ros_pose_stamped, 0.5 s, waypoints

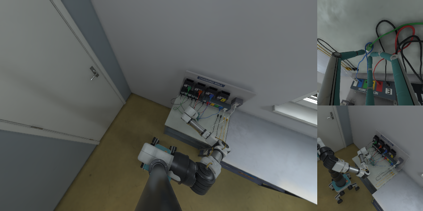R 554 -216 807, 27 -44 -86, 85 52 0, 12, tips 0 -24 200, 6 4 200, -6 3 200. Base. Camera 36 18 1942, 38 18 -91, 41 -91 0
pose: {position: {x: 0.5537, y: -0.2163, z: 0.8067}, orientation: {x: 0.470, y: 0.841, z: -0.130, w: 0.234}}
gripper: {position: 0.0124}
thumb: {thumb_x: 0.0000, thumb_y: -0.0243, thumb_z: 0.1996}
index: {index_x: 0.0059, index_y: 0.0036, index_z: 0.1997}
middle: {middle_x: -0.0058, middle_y: 0.0031, middle_z: 0.1995}
base: {forward: 0.0000, left: 0.0000, turn_left: 0.000}

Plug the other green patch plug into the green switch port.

pose: {position: {x: 0.5537, y: -0.2163, z: 0.7807}, orientation: {x: 0.467, y: 0.844, z: -0.128, w: 0.231}}
gripper: {position: 0.0122}
thumb: {thumb_x: 0.0000, thumb_y: -0.0243, thumb_z: 0.1997}
index: {index_x: 0.0046, index_y: 0.0039, index_z: 0.1995}
middle: {middle_x: -0.0054, middle_y: 0.0034, middle_z: 0.1995}
base: {forward: 0.0000, left: 0.0004, turn_left: 0.000}
